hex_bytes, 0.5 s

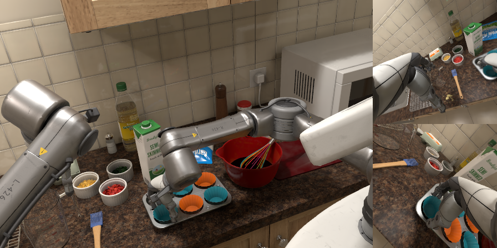R -134 692 723, 1 100 0, -59 0 80, 68, tips 12 8 134, 26 92 135, 7 94 135, -11 44 67. L -303 424 580, 0 100 0, 50 0 -86, 104, tips 9 10 133, 25 -112 135, 7 -113 135, -11 -113 131. Base. Camera 735, -5 49 87, 99 10 0

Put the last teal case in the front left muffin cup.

7F58028038008008005357F87CF7FF80281380080081F80C800800800800800800800800800000800800800800800800800800800800800800800800800
